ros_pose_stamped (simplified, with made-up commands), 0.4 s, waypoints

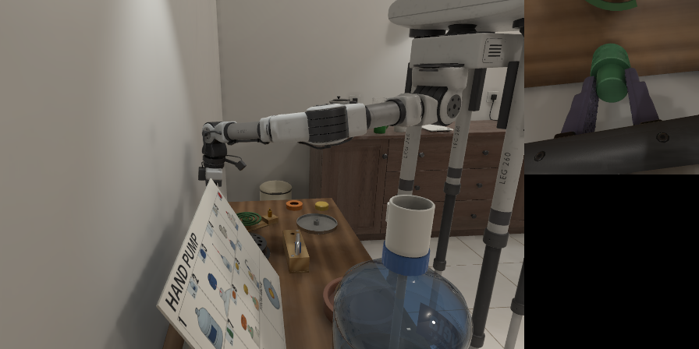R 777 -349 90, 11 -4 -99, 31 95 0, 29. Base. Camera 1105 607 504, -45 -84 -31, -88 48 -2
pose: {position: {x: 0.7766, y: -0.3487, z: 0.0905}, orientation: {x: 0.159, y: 0.986, z: -0.009, w: 0.059}}
gripper: {position: 0.0287}
base: {forward: 0.0000, left: 0.0000, turn_left: 0.000}

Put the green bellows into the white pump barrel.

pose: {position: {x: 0.7735, y: -0.2411, z: 0.1952}, orientation: {x: 0.010, y: 0.998, z: 0.000, w: 0.060}}
gripper: {position: 0.0248}
base: {forward: 0.0000, left: -0.0001, turn_left: 0.000}
